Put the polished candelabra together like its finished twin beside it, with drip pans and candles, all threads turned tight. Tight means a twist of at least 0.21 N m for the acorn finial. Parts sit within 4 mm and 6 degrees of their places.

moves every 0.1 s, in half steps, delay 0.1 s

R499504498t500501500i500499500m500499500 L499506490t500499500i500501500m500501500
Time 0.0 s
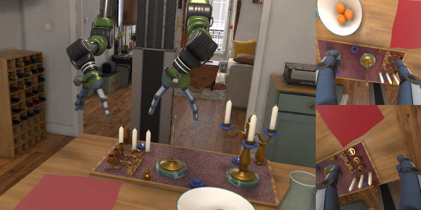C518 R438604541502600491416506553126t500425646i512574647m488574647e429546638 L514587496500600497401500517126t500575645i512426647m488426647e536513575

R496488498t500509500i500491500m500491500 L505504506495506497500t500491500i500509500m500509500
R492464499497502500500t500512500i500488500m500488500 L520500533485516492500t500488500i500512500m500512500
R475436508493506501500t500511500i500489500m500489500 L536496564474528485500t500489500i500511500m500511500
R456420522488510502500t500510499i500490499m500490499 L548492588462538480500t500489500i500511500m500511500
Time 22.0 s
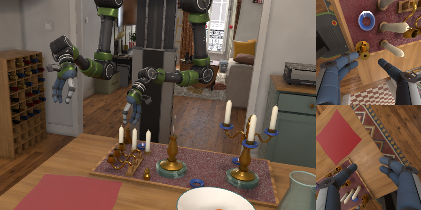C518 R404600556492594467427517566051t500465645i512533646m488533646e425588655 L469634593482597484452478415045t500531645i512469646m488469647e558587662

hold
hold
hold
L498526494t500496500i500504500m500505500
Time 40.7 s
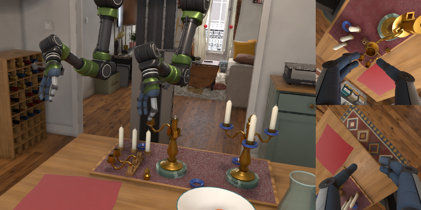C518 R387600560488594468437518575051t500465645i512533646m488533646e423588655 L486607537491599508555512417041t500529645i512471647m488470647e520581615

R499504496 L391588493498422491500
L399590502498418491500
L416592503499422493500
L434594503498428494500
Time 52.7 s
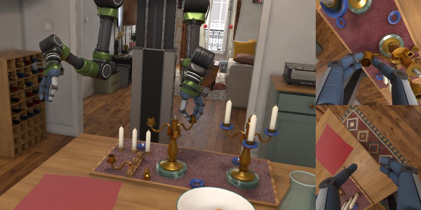C518 R388600560488594468437518575051t500465645i512533646m488533646e423588655 L535607545514599509421516441016t500515644i512481646m488482646e540587626

hold
hold
hold
Lt500485494i500515495m500515495
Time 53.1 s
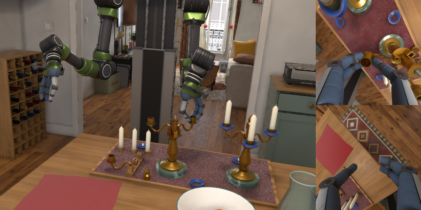C518 R388600560488594468437518575051t500465645i512533646m488533646e423588655 L535608546513599509421516441016t500515644i512481646m488481646e540587627

Lt500495498i500505498m500505498
Lt500501500i500499500m500499500
L500500497t500502500i500498500m500498500
L497480497t500503500i500498500m500498500
L489456493500502500500t500504500i500497500m500497500
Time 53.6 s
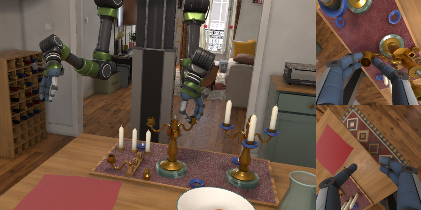C518 R388600560488594468437517575051t500465645i512533646m488533646e423588655 L535608546514599509421516441021t500517645i512478646m488479646e540587626

L461440488498506501500t500513501i500490500m500490500
L430440483497512503500i500493500m500493500
L398448476498516504500
L377458473498518504500
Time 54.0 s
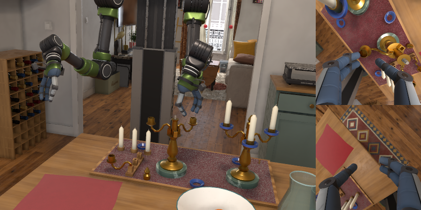C518 R388600560488594468437517575051t500465645i512533646m488533646e423588655 L529598544513599507419515444040t500528645i512471647m488471646e538585620

L365468471498520504500
L361478469497522505500
L359494467498524507500
L360510464498524507500
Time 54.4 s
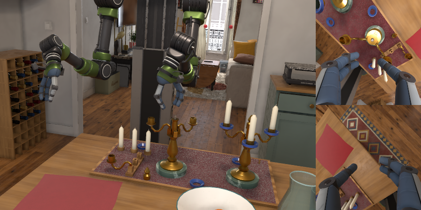C518 R388600560488594468437517575051t500465645i512533646m488533646e423588655 L507593540512599505412513454042t500530645i512471646m488471646e531581613

L365532462498524507500
L371550460498524507500
L378568459498524507500
L386582458500522506500
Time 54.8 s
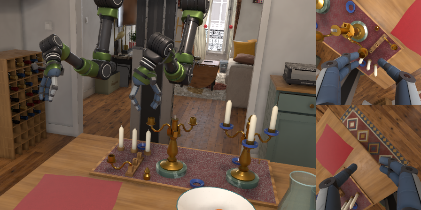C518 R387600560488594468437517575051t500465645i512533646m488533646e423588655 L485597534509600503406510466042t500530645i512471646m488471646e523578608

L395590460500520506500
L407596461500520506500
L422600467500518506500
L437602472498516504500
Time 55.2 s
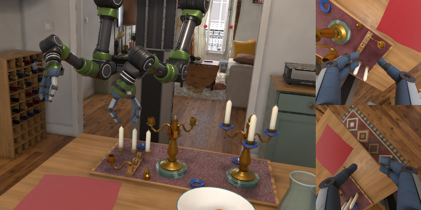C518 R387600560488594468437518575051t500465645i512533646m488533646e423588655 L467611528507600502403508477042t500530645i512471646m488471646e517574603

L453602479498512504500
L469600485500510503500
L481590487500508503500
L491576492
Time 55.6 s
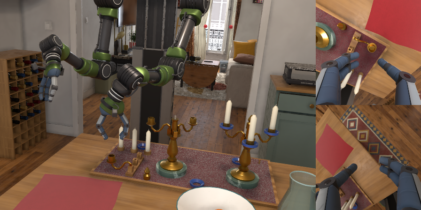C518 R387600560488594468437518575051t500465645i512533646m488533646e423588655 L460625526506600502402506484042t500530645i512471646m488471646e514571601

L498554494
hold
hold
hold
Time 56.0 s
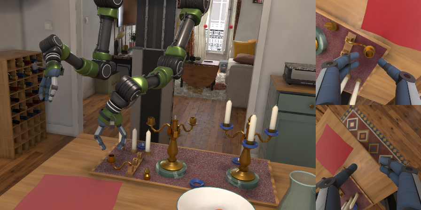C518 R387600560488594468437518575051t500465645i512533646m488533646e423588655 L459635525506600501401506486042t500530645i512471646m488471646e513570600

hold
hold
hold
L499506493
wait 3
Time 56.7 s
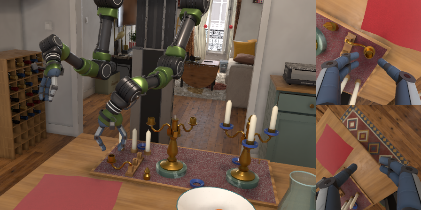C518 R387600560488594468437518575051t500465645i512533646m488533646e423588655 L459635525505600501401506486042t500530645i512471646m488471646e513570599

hold
L495524491t500495500i500505500m500504500
L492544488
L492558488t500499500i500501500m500501500
L494558490t500494498i500504499m500504499
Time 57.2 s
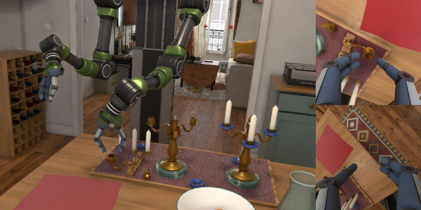C518 R387600560488594468437518575051t500465645i512533646m488533646e423588655 L458638524506600501401506486035t500526645i512474646m488474646e512569598

L496542493t500499500i500501500m500502500
Lt500496500i500503500m500503500
Lt500494498i500505499m500505499
Lt500501500i500500501m500500501
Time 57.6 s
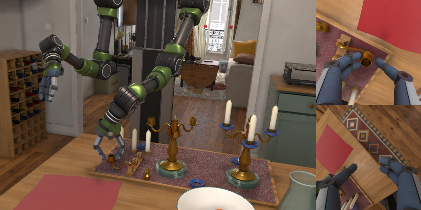C518 R387600560488594468437518575051t500465645i512533646m488533646e423588655 L458644524506600501401506486030t500524645i512476646m488476646e511567596

Lt500503501
Lm500498501
Lt500497501i500505500m500505500
hold
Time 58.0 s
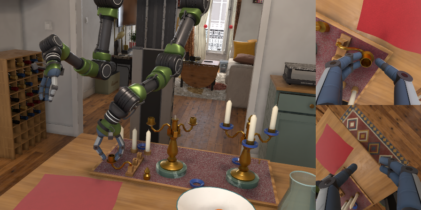C518 R387600560488594468437518575051t500465645i512533646m488533646e423588655 L458644524505600501401506486031t500525645i512476647m488476647e511567596

Lt500495500i500506500m500506500
Lt500495500i500501500m500500499
Lt500495500
Lt500495500m500499500
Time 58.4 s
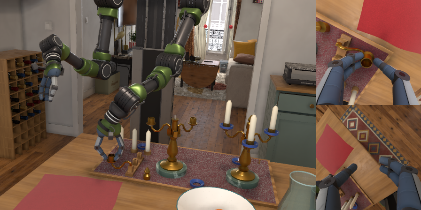C518 R388600560488594468437518575051t500465645i512533646m488533646e423588655 L458644524505600501401506486022t500519646i512480647m488479647e511567596

Lt500497500
Lt500492496i500509497m500508498
Lt500483492i500517494m500516495
Lt500477488i500523491m500522492
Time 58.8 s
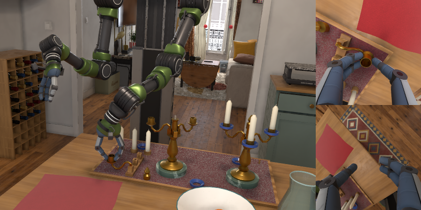C518 R387600560488594468437518575051t500465645i512533646m488533646e423588655 L458644524506600501401506486018t500515645i512480647m488479647e511567596

L498506494500502497500m500520492
L498506494497502490500m500520492
L496502495496500485500
L496498495496500485500
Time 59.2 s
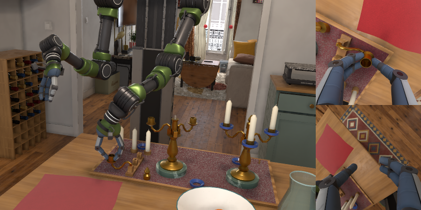C518 R387600560488594468437518575051t500465645i512533646m488533646e423588655 L458644524508600500401508487016t500514644i512482647m488480646e510567596

L496490495498500488500
L498486494501500492500
L498480494500500494500
L499478496499500496500
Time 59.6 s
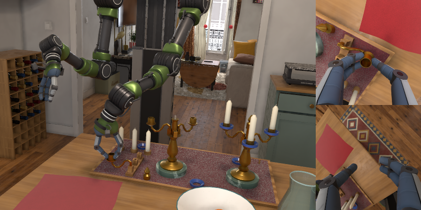C518 R387600560488594468437518575051t500465645i512533646m488533646e423588655 L457642524515599499402514486016t500514644i512482647m488480646e509566597

L499472496500500500500
L502464496502500509500
L503458495501506510500
L506454492493516504500
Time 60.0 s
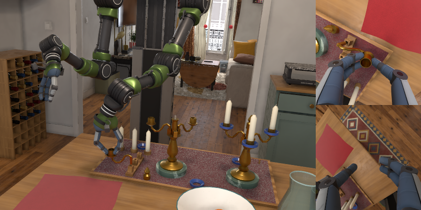C518 R387600560488594468437518575051t500465645i512533646m488533646e423588655 L457636524513599499402513487016t500514644i512481647m488480646e510568598

L513456484483530496500
L524460472474544488500
L534472460467554483500
L542482451463562481500
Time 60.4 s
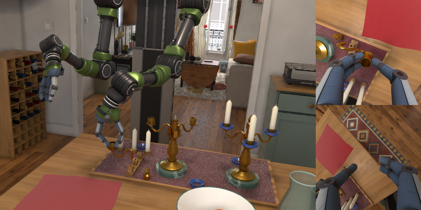C518 R387600560488594468437518575051t500465645i512533646m488533646e423588655 L460629522514598487401515503016t500514644i512481647m488480646e512571601

L545490448460566481500
L548496449462570480500
L547496450462570480500
L548496451463570479500
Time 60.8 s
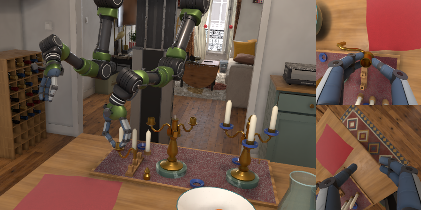C518 R387600560488594468437518575051t500465645i512533646m488533646e423588655 L468626513514591460410529534016t500514644i512481647m488480646e516573603

L545498454463570479500
L544498452465570480500
L543500455466572479500
L543498455466572479500
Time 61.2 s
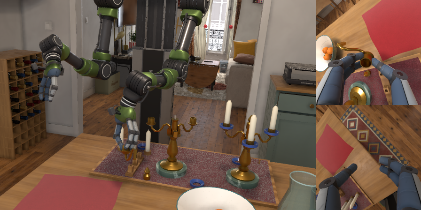C518 R387600560488594468437518575051t500465645i512533646m488533646e423588655 L475625505503579439433547558016t500514644i512482647m488480646e520576605

L542498457466572476500
L542500457468572478500
L541498455468572478500
L542500454469572476500t500480490i500522491m500521491
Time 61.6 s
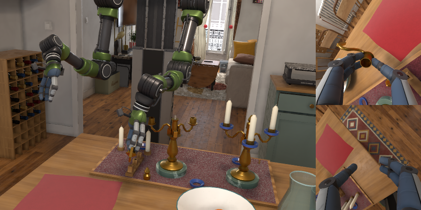C518 R387600560488594468437518575051t500465645i512533646m488533646e423588655 L481623498484567427467566567016t500514644i512482647m488480646e525577605

L542498454470572473500
L542498454471574472500
L541498455471574472500
L542498454474572472500
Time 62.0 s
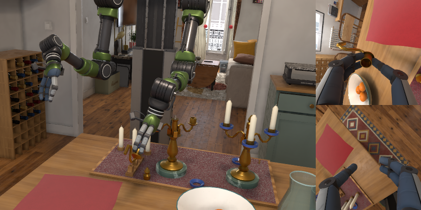C518 R388600560488594468437518575051t500465645i512533646m488533646e423588655 L488622491463558427505579561016t500515644i512482647m488481646e528575601

L542498454474572470500
L542496454474572470500
L543494455476572468500
L546492456477572467500
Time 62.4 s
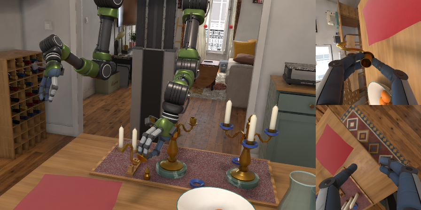C518 R388600560488594468437518575051t500465645i512533646m488533646e423588655 L494621484444555438539583539016t500515644i512482647m488481646e532570593

L550488460477570464500
L551484467479570463500
L552478477480570462500
L551472489483570459500
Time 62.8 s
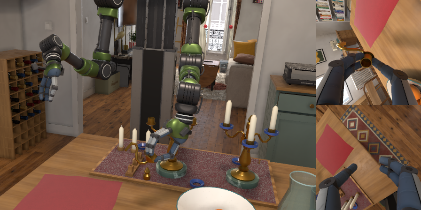C518 R388600560488594468437518575051t500465645i512533646m488533646e423588655 L502618479434560456565576507016t500515644i512482647m488481646e535563584

L548468501484568456500
L544464512485568455500
L539462524487566454500
L533462535488566452500
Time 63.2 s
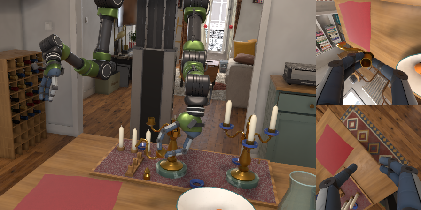C518 R388600560488594468437517575051t500465645i512533646m488533646e423588655 L510612481437573475577557472016t500515644i512482647m488481646e536561582

L528462545491564450500
L524462550496564449500
L523458554497562447500
L524458559500560445500
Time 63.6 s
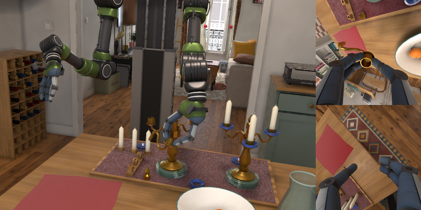C518 R388600560488594468437517575051t500465645i512533646m488533646e423588655 L515606489454588492574533442016t500515644i512482647m488481646e534565586

L523458561503558445500
L522458566504554446500
L521472558505544454500
L515500542506534464500
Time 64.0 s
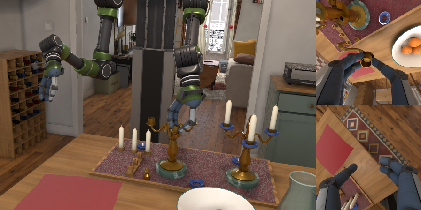C518 R388600560488594468437517575051t500465645i512533646m488533646e423588655 L519598500482598502559512420016t500515644i512482647m488481646e531569592

L509516523505522475500
L505520509
hold
L500508497502502499500
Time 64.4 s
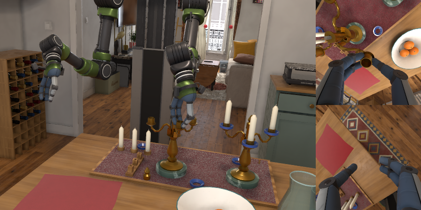C518 R388600560488594468437518575051t500465645i512533646m488533646e423588655 L522599505497600505550506413016t500515644i512482647m488481646e530571594

hold
hold
L500508500502504499500
L501514504502506499500
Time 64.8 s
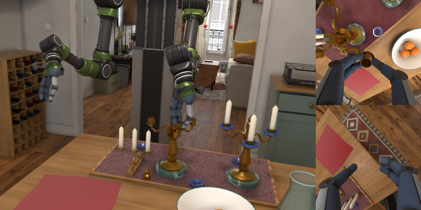C518 R388600560488594468437518575051t500465645i512533646m488533646e423588655 L522600505497600506549507413016t500515644i512482647m488481646e530571594

L501518507
L502518506500504500500
L503514503497504500500
L500510500492502499500
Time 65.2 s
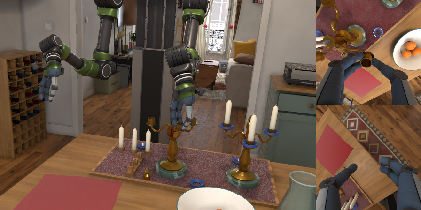C518 R388600560488594468437518575051t500465645i512533646m488533646e423588655 L522602506498600506546507412016t500515644i512482647m488481646e530572597

L500510500489500499500
L498514501489500499500
L499512498
L499510496496500498500
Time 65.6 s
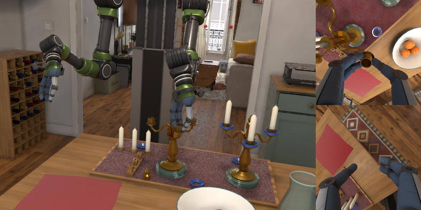C518 R388600560488594468437518575051t500465645i512533646m488533646e423588655 L522603507498600500546501411016t500515644i512482647m488481646e530575600

L499506496
hold
hold
L500508497497500500500
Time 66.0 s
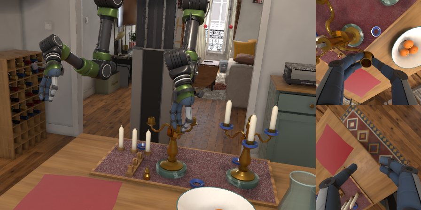C518 R388600560488594468437518575051t500465645i512533646m488533646e423588655 L522604507499600499546500411016t500515644i512482647m488481646e530575601

L500514497494500500500t500480491
L500520497494500500500
L500522494
L500522494
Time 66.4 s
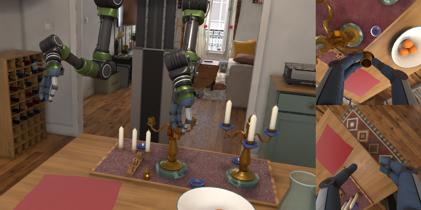C518 R388600560488594468437518575051t500465645i512533646m488533646e423588655 L522605507499600497546498411016t500515645i512482647m488481646e530576602

L500520494
hold
hold
hold
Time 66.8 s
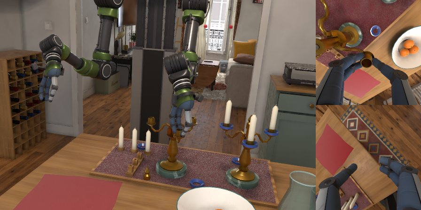C518 R388600560488594468437518575051t500465645i512533646m488533646e423588655 L522608507499600497546498411016t500515645i512483646m488481646e530576603

hold
L499506496t500489496i500511496m500510497
Lt500499500i500500501m500500501
Lt500501500i500498500m500498500
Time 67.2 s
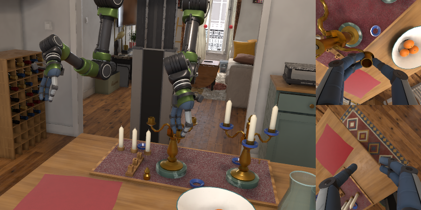C518 R388600560488594468437518575051t500465645i512533646m488533646e423588655 L522608507499600497546498411018t500517645i512482647m488481646e530576603

L500500497t500502500i500497500m500497500
L500480497t500503499i500497499m500497499
L503456500503498500500t500509500i500492500m500492500
L506434510503496500500t500519499i500485500m500484500
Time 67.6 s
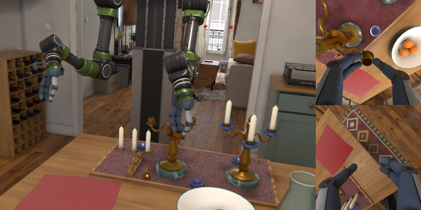C518 R388600560488594468437518575051t500465645i512533646m488533646e423588655 L522605507499600497546498411026t500521645i512478646m488477646e530576602

L509424526t500524500i500478500m500477501
L518434555501494502500i500482500m500483501
L527450585501492502500m500491500
L536476611503490500500t500504500
